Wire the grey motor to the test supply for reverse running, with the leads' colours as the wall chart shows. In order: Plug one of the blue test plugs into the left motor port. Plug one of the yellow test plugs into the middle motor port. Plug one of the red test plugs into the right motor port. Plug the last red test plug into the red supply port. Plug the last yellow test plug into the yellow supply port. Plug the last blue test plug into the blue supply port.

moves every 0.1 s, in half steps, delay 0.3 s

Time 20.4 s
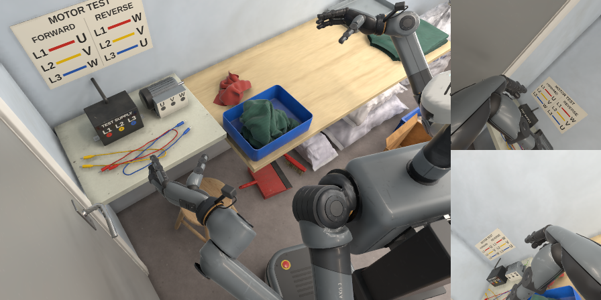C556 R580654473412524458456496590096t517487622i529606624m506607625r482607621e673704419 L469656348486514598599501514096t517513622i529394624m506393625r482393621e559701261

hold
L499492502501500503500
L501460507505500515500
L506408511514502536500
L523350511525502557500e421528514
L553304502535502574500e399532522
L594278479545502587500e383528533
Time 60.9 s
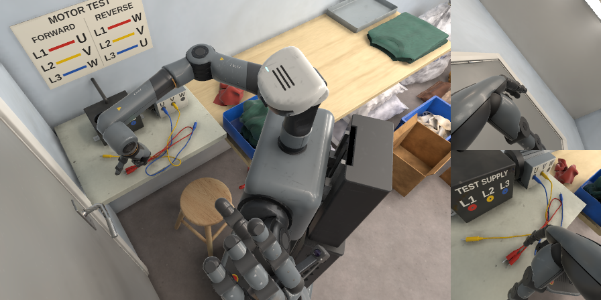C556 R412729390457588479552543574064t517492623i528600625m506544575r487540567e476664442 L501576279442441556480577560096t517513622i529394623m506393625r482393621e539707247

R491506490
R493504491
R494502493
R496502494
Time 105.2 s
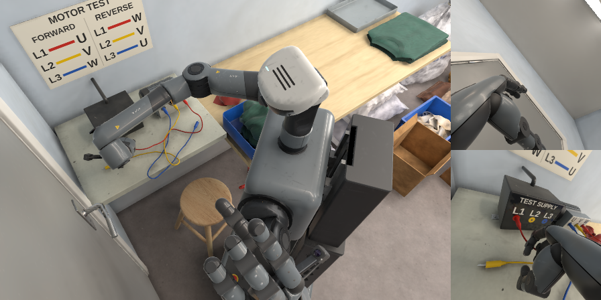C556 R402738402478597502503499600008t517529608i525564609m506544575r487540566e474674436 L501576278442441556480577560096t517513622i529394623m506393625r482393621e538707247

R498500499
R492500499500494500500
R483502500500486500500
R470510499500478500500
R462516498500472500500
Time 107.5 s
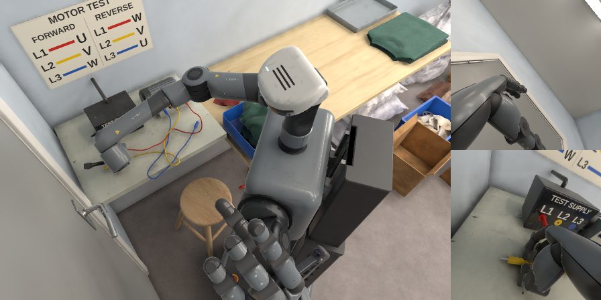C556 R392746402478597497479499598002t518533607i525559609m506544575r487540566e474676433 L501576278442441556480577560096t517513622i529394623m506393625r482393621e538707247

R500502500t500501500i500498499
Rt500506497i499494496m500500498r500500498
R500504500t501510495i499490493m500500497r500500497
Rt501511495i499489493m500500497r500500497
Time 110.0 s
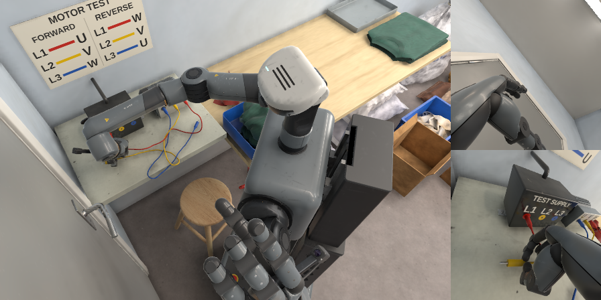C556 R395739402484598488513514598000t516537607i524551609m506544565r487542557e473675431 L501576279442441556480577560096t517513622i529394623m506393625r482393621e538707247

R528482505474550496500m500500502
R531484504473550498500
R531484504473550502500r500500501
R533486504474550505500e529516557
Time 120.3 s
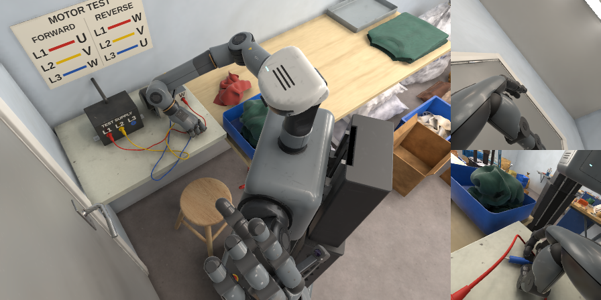C556 R464746443514598517581498441008t518529607i525563609m506544575r487540567e510675475 L501576279442441556480577560096t517513622i529394623m506393625r482393621e538707247

R500500500t500503500i500495500
Ri500495500
Rt499503500i499495500
Rt500501500i500498499
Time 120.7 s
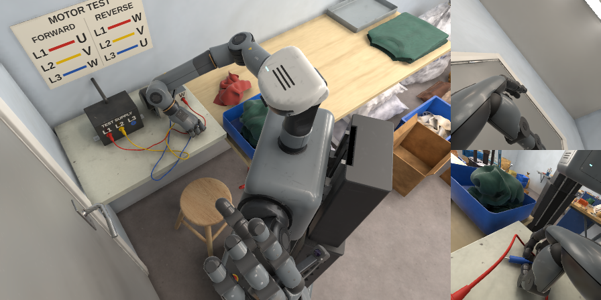C556 R464746443514598517581498441002t518532607i525558609m506544575r487540567e510675475 L501576279442441556480577560096t517513622i529394623m506393625r482393621e538707247

Rt501505498i500494497m500500498r500500498
R500502500t501510496i499490494m500500497r500500497
Rt501511495i499490494m500500497r500500497
Ri499490494m500500497r500500497
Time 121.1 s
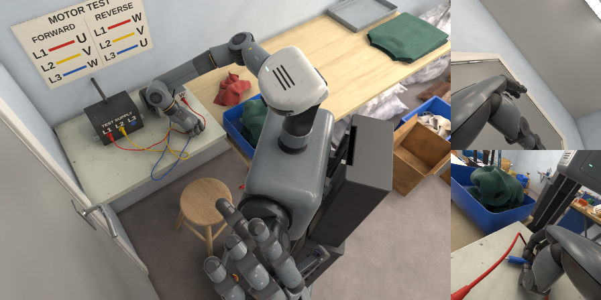C556 R464746443514598517581498441000t517534607i525554609m506544575r487540567e510675475 L501576279442441556480577560096t517513622i529394623m506393625r482393621e538707247

Rm500500497r500500497
Rm500500497r500500497
Rt503510496m500500497r500500497
hold
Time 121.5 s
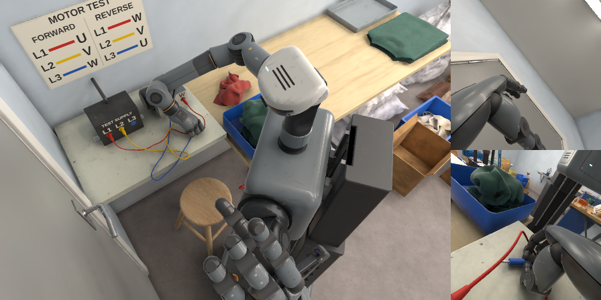C556 R464746443514598517581498441000t516537606i524552608m506544571r487540563e510675475 L501576279442441556480577560096t517513622i529394623m506393625r482393621e538707247

R500498500m500500497r500501497
R499494497
R497486492i499490494m500500497r500501498
R494478489499498502500
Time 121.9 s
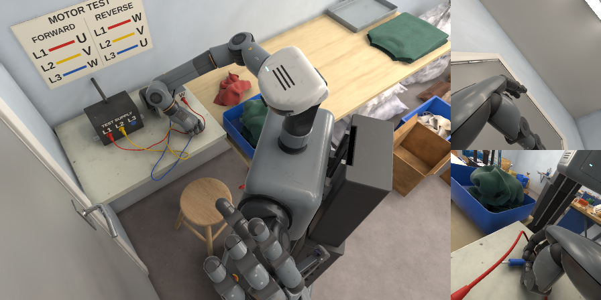C556 R464746443514598517581498441000t515537606i524551609m506544568r487540560e510675475 L501576279442441556480577560096t517513622i529394623m506393625r482393621e538707247

R488468480500494506500
R483458472499486513500t504508497i500492495m500501499r500501499
R474454464500476522500t503505499i499495497m500501501r500501501
R467452459499470530500t503503499i500496498m500500503r500500502
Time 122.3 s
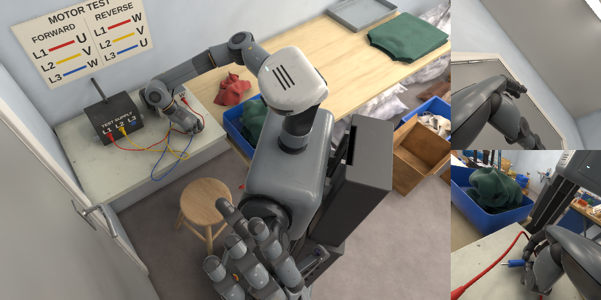C556 R463743442514598517581499442000t515537607i524551609m506544564r487542557e509674475 L501576279442441556480577560096t517513622i529394623m506393625r482393621e538707247

R461456452496466533500m500499504r500499504
R456460453492462536500
R452468453490460537500m500500503
R449474454488462536500
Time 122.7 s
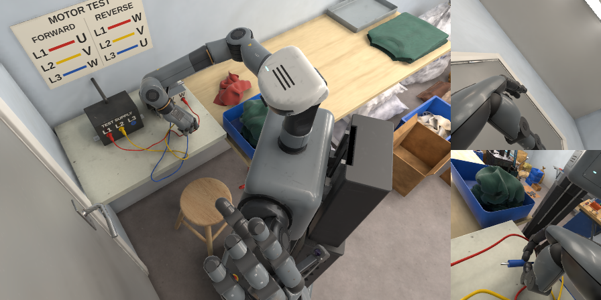C556 R457734434496598518589512456000t515537607i524551609m506545565r487542558e507670475 L501576279442441556480577560096t517513622i529394623m506393625r482393621e538707247

R446480453485462533500
R444488456481460531500
R442502462479462530500
R444512467480466529500r500499501
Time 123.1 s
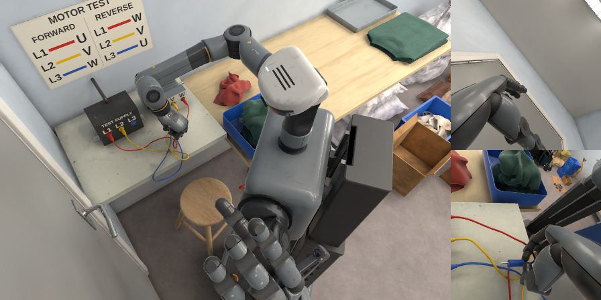C556 R445727424466594506592535481000t515536607i524551609m506544569r487541561e505666474 L501576279442441556480577560096t517513622i529394623m506393625r482393621e538707247

R451518476482472523500
R462522483485478516500
R476518490492486510500
R488512497496494505500
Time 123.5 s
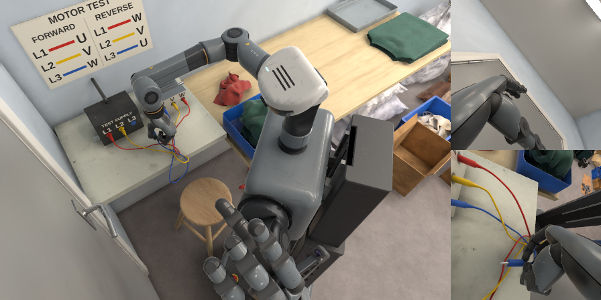C556 R432726414448583481585553500000t515536607i524551609m506544569r487541561e503669472 L501576279442441556480577560096t517513622i529394623m506393625r482393621e538707247

R496506499
hold
hold
hold
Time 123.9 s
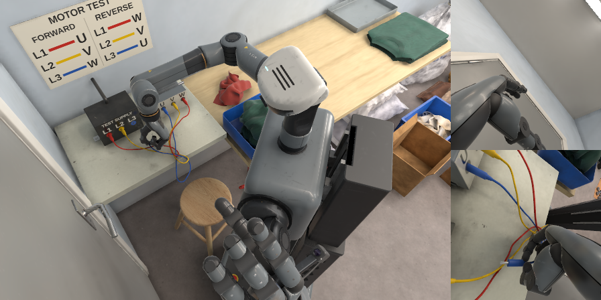C556 R426730412444577469580560505000t515536607i524551609m506544569r487540562e502672471 L501576279442441556480577560096t517513622i529394623m506393625r482393621e538707247

R494500509
R489502517498502499500
R480506529496504499500
R471510540495506496500
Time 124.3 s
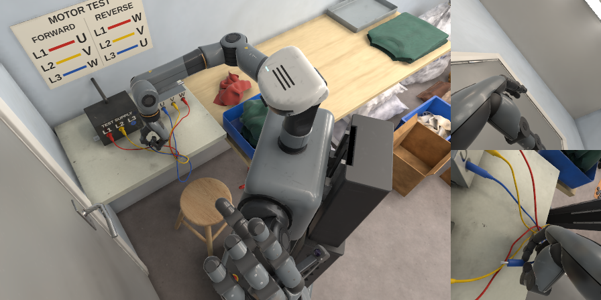C556 R426730412444577468580560505000t515536607i524551609m506544569r487540562e502672471 L501576279442441556480577560096t517513622i529394623m506393625r482393621e538707247

R467512545495508496500
R468516548494508498500
R472514543496506499500
R474512537498504499500
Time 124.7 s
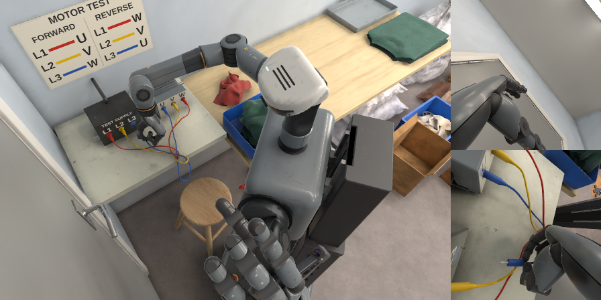C556 R421731419445577468581559501000t516536607i524551609m506544569r487540562e502673471 L501576279442441556480577560096t517513622i529394623m506393625r482393621e538707247

R480506529498502499500
R486504520
R488500515
R491500512502500501500
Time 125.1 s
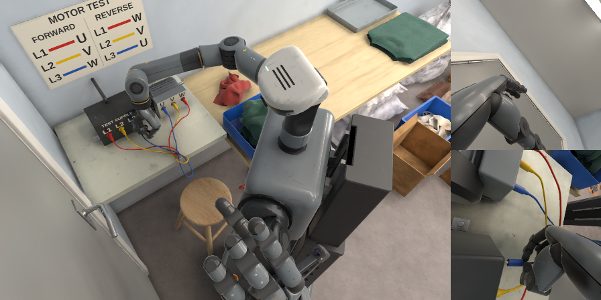C556 R415734428444577468582557496000t516536607i524551609m506544569r487540562e501675470 L501576279442441556480577560096t517513622i529394623m506393625r482393621e538707247

R494500510
R495500507
hold
hold
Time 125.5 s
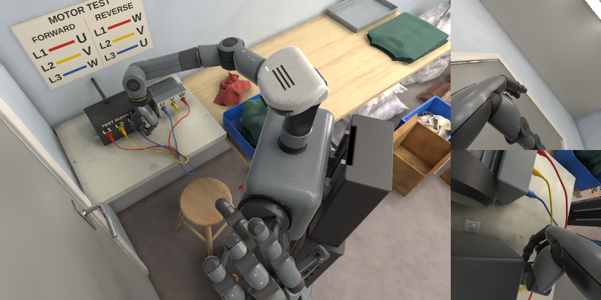C556 R413735431445577468582557496000t515536607i524551609m506544569r487540562e500675469 L501576279442441556480577560096t517513622i529394623m506393625r482393621e538707247

Rt503505498i500494497
hold
R499500504502500501500
R498500506510494506500t503506497i500494496m500500499r500501499
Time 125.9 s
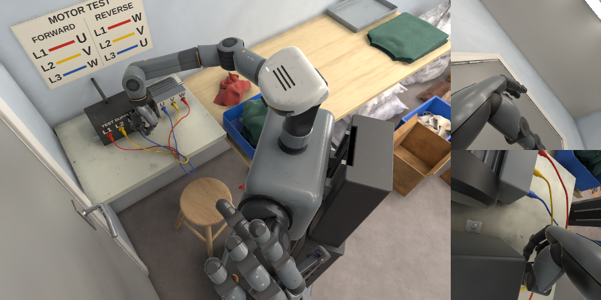C556 R412735431445577468582557496000t515536607i524551609m506544569r487540562e499675469 L501576278442441556480577560096t517513622i529394623m506393625r482393621e538707247

R494500509517488511500
R491500512513490510500t503508497i499493495m500500498r500501499
R489500517
R487500521t503508496i499491494m500500498r500500498
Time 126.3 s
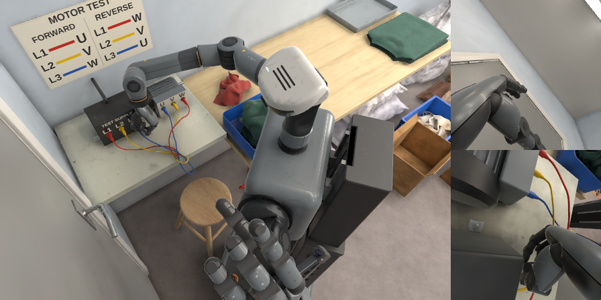C556 R412735431443577470580560502000t515536608i524551610m506544569r487541561e500675469 L501576278442441556480577560096t517513622i529394623m506393625r482393621e538707247

R483500526
R480500529t504508496i499489493m500500498
R479500530
R485502526t505509495i499487492r500501499
